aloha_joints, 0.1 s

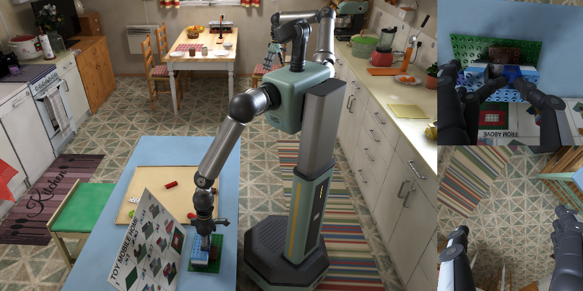R joints -29 138 29 94 -75 40 35, 528 -390 395, 0 0 -100, 0 100 0, 126, tips 0 -75 145, 23 74 147, 0 74 147, -23 74 147. L joints 50 135 -124 98 -24 18 10, -96 695 93, -2 2 -100, -69 72 3, 8, tips 0 14 144, 23 -79 145, 0 -11 146, -23 -78 145. Torso joints 785. Base. Camera -769 1164 1112, 64 -52 -56, -65 -76 -3
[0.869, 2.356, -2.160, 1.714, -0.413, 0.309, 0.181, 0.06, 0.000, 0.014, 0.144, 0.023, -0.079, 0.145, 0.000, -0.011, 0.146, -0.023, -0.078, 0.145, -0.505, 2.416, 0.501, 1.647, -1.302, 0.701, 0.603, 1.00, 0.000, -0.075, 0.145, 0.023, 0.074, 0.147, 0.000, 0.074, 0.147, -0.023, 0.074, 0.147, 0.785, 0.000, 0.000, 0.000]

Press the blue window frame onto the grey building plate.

[0.877, 2.348, -2.169, 1.708, -0.410, 0.305, 0.182, 0.00, 0.000, 0.005, 0.140, 0.023, -0.078, 0.145, 0.000, 0.003, 0.139, -0.023, -0.078, 0.145, -0.504, 2.417, 0.502, 1.648, -1.302, 0.701, 0.605, 1.00, 0.000, -0.075, 0.145, 0.023, 0.074, 0.147, 0.000, 0.074, 0.147, -0.023, 0.074, 0.147, 0.785, 0.000, 0.000, 0.000]
